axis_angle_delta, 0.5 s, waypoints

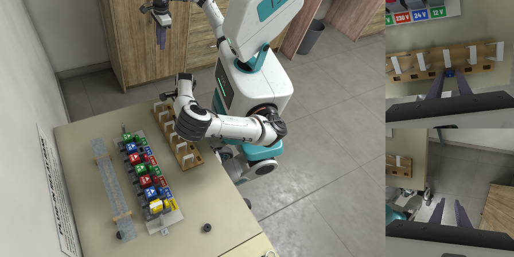R 334 -390 193, 0 0 -100, 25 -97 0, 31. L 296 -16 36, 0 0 -100, 27 -96 0, 36. Base. Camera 478 678 952, -20 -57 -80, -97 21 10

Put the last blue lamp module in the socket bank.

right position: 0.0 0.0 0.0
left position: 0.0 0.1 -0.3; rotation: -0.94 0.19 -0.28 0.1; gripper: 1.1
base: 0.0 0.0 0.0
